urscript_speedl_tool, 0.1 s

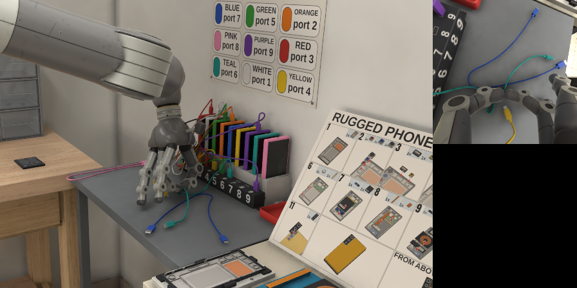R -68 446 1086, 19 92 -35, -67 -14 -73, 0, tips 0 -12 158, 30 97 175, 0 8 160, -30 97 176. Base. Camera 473, 1 29 96, 100 -4 0

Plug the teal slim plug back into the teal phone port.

speedl(in_tool([0.000, 0.000, 0.000, 0.00, 0.00, 0.00]), a=5)
rq_move(241)
set_thumb([0.000, -0.021, 0.000])
set_index([0.000, 0.072, -0.047])
set_middle([0.000, 0.042, 0.000])
set_ring([0.000, 0.028, -0.027])
set_base([0.000, 0.000, 0.00])
